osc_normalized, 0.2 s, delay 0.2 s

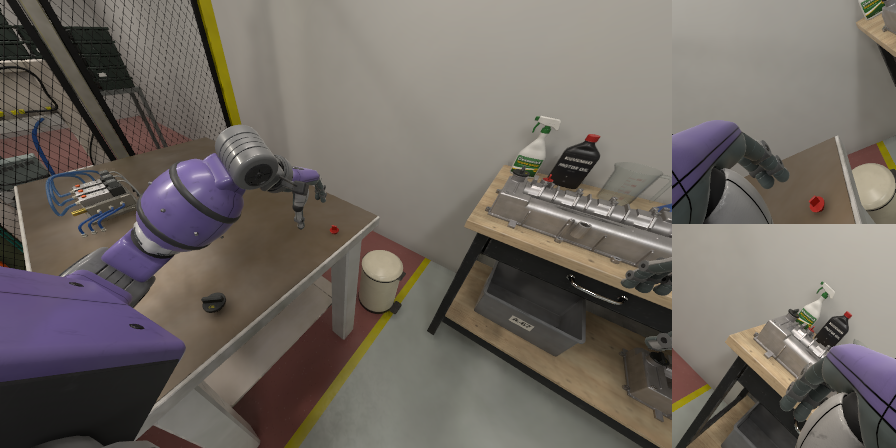R 431 -270 1147, 20 0 -98, 98 0 20, 71, tips 15 4 124, 21 90 125, 4 90 126, -12 90 121. L 464 279 1124, 17 0 -99, -99 -3 -17, 81, tips 15 0 124, 23 -95 126, 6 -98 125, -10 -40 66. Base. Head 26 39. Camera 97 37 1434, 70 34 -63, 43 -90 0

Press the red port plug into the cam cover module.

[0.000, 0.000, 0.000, 0.000, 0.000, 0.000, -0.48, 0.000, 0.000, 0.000, 0.000, 0.000, 0.000, 0.000, 0.000, 0.000, 0.000, 0.000, 0.000, 0.231, 0.060, -0.166, -0.008, 0.062, 0.041, 0.07, 0.000, -0.053, 0.000, 0.000, 0.045, 0.003, 0.000, 0.047, 0.000, 0.000, 0.000, 0.000, 0.000, 0.000, 0.000, 0.000, 0.000]
